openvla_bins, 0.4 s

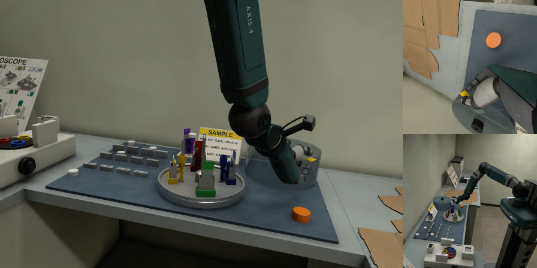R 248 61 675, 72 -11 68, 1 99 15, 7, tips 15 31 125, 16 62 125, 6 44 74. Base. Camera 313, 7 -96 -26

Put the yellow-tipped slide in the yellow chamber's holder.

130 128 131 128 127 128 16 128 130 128 128 126 128 128 128 128 128 128 128
